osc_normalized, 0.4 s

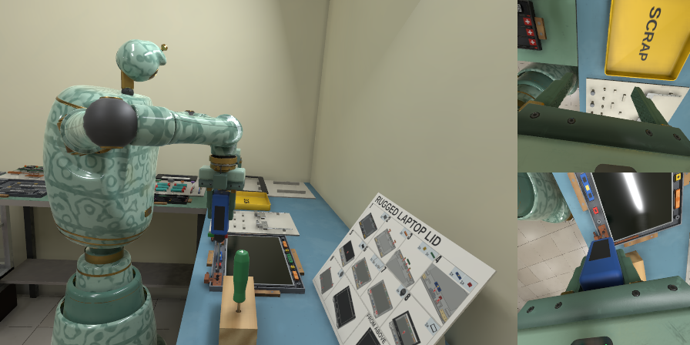R 439 -253 186, 1 0 -100, 100 1 1, 42. L 363 357 145, 0 0 -100, 100 0 0, 97. Base. Camera 565 -1101 488, -4 98 -21, 100 6 7

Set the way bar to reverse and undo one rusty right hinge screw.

[0.001, 0.001, -0.090, 0.000, 0.000, 0.000, 0.42, 0.000, 0.000, 0.000, 0.000, 0.000, 0.000, -0.77, 0.000, 0.000, 0.000]
